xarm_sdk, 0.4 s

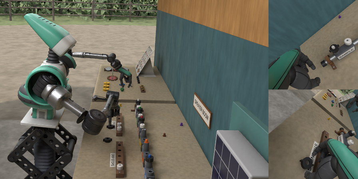R 348 99 902, -1 0 -100, 6 100 0, 30, tips 15 16 124, 15 78 125, 6 44 74, -10 40 66, -22 39 59. L 450 448 1027, 0 1 -100, -100 0 0, 12, tips 15 -28 125, 15 -66 126, 7 -44 74, -10 -40 66, -22 -39 60. Base. Camera 355 -1710 1632, 7 96 -28, 100 -6 4
right.set_servo_cartesian([347.8, 98.5, 901.5, -179.9, -0.6, 176.4])
right.set_gripper_position(263)
right.move_thumb(14.8, 16.1, 124.3)
right.move_index(15.3, 78.0, 125.1)
right.move_middle(6.0, 43.5, 74.0)
right.move_ring(-9.7, 40.3, 65.7)
right.move_little(-21.5, 38.5, 59.4)
left.set_servo_cartesian([450.0, 447.8, 1026.6, -179.8, 0.3, -90.2])
left.set_gripper_position(109)
left.move_thumb(14.8, -27.7, 124.7)
left.move_index(14.8, -66.1, 126.0)
left.move_middle(6.5, -44.0, 74.1)
left.move_ring(-9.8, -39.9, 66.1)
left.move_little(-21.6, -38.8, 59.6)
base.move(0.0, 0.0, 0.0)

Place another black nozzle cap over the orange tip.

right.set_servo_cartesian([350.1, 103.2, 893.5, -180.3, -0.2, 176.5])
right.set_gripper_position(265)
right.move_thumb(14.9, 15.9, 124.3)
right.move_index(15.4, 77.6, 125.1)
right.move_middle(5.9, 43.6, 74.0)
right.move_ring(-9.7, 40.2, 65.1)
right.move_little(-21.3, 38.6, 58.9)
left.set_servo_cartesian([449.7, 447.4, 1026.8, -179.8, 0.3, -90.2])
left.set_gripper_position(112)
left.move_thumb(14.8, -27.8, 124.7)
left.move_index(14.7, -65.9, 125.9)
left.move_middle(6.5, -44.2, 73.8)
left.move_ring(-9.9, -39.8, 66.0)
left.move_little(-21.3, -38.7, 59.5)
base.move(0.0, -0.1, 0.0)
